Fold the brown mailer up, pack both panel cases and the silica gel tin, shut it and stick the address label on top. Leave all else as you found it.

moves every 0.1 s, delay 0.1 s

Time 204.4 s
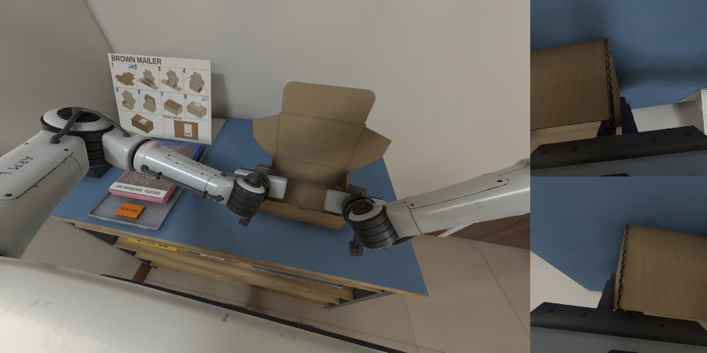C550 R562616334521563574404500527014e603523277 L507613349521559578404500526009e423551314 E512550

L501518500500501500500
L502519501
L502519501502501499500
L502519502
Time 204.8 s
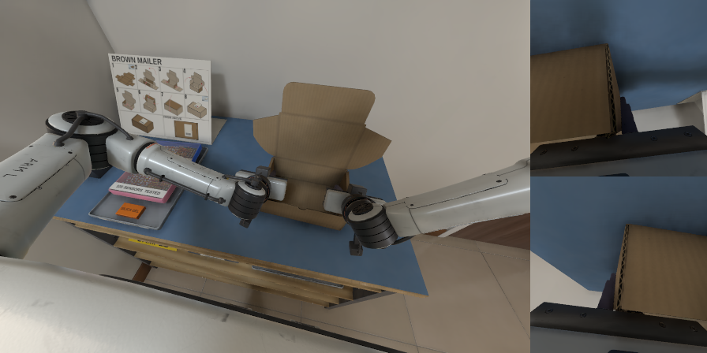C550 R562616334521563574404500527014e603523277 L507615350521560577404500526009e423551314 E512550

hold
L501518502
hold
hold
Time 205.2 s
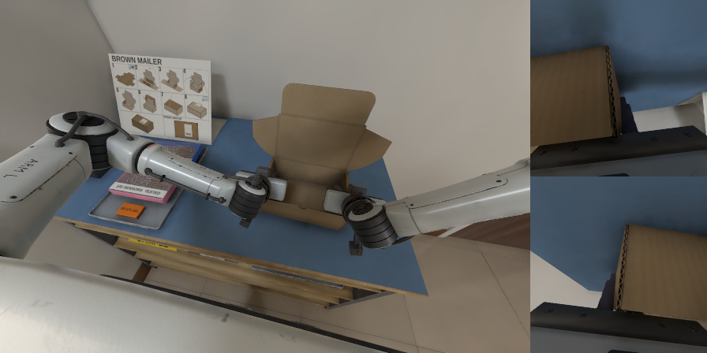C550 R562616334521563574404500527014e603523277 L507615349521561577404500526010e423551314 E512550

L502519503
L502520503
L502522503
L502523503
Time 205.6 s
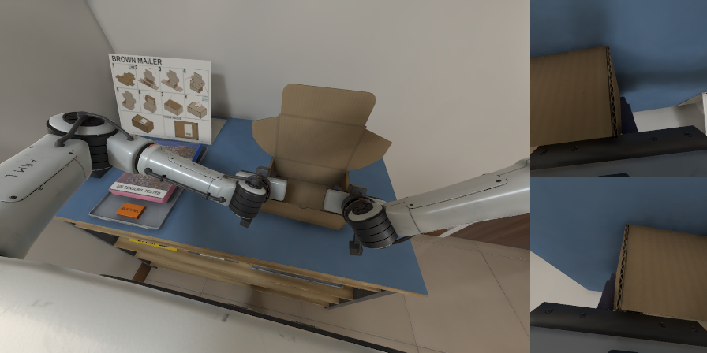C550 R562616334521563575404500527013e603523278 L507615350521561576404500526009e423551314 E512550

hold
hold
hold
R499505502 L502519503505501499510e505511499
